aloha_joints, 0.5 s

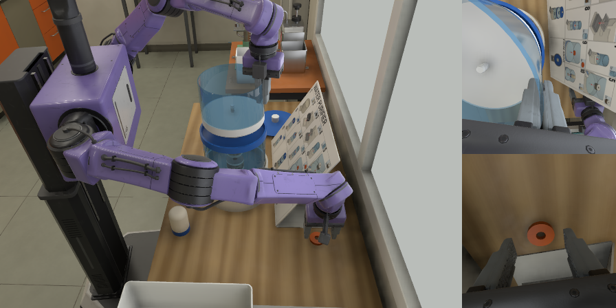R joints 94 31 55 53 -35 -74 -50, 645 -280 46, 3 17 -99, -99 13 0, 64. L joints 138 -11 48 57 9 -104 -34, 512 -65 363, 0 0 -100, 92 -38 0, 6. Torso joints 677. Base. Camera 394 -883 850, 2 77 -63, 100 -7 -5
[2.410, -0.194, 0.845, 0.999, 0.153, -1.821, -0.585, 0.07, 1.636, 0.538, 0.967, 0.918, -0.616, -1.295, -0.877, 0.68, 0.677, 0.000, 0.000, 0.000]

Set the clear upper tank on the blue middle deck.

[2.391, -0.179, 0.825, 1.103, 0.087, -1.686, -0.628, 0.00, 1.573, 0.495, 0.960, 0.868, -0.621, -1.240, -0.907, 0.68, 0.677, 0.000, 0.000, 0.000]
